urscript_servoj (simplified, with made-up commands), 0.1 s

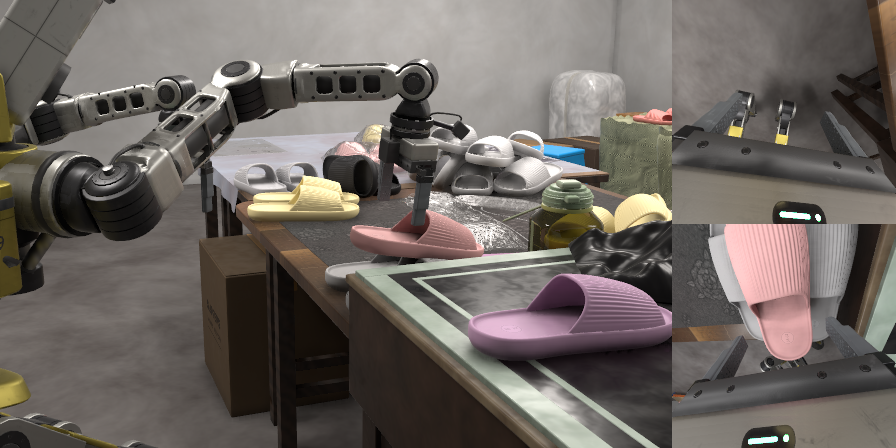R joints 117 2 94 76 67 99 -38, 400 -503 860, 5 14 -99, -63 -76 -14, 110. L joints 101 4 -81 85 100 -101 82, 400 -51 823, 0 0 -100, 0 -100 0, 110. Torso joints 159. Camera -808 -991 1153, 87 44 -24, 45 -89 -1
right: servoj([2.0473, 0.0399, 1.6350, 1.3322, 1.1672, 1.7327, -0.6713])
right: rq_move(0)
left: servoj([1.7648, 0.0762, -1.4076, 1.4763, 1.7504, -1.7639, 1.4335])
left: rq_move(0)
set_torso([0.159])

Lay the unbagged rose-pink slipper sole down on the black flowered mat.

right: servoj([2.0359, 0.0390, 1.6741, 1.4162, 1.2199, 1.6878, -0.7240])
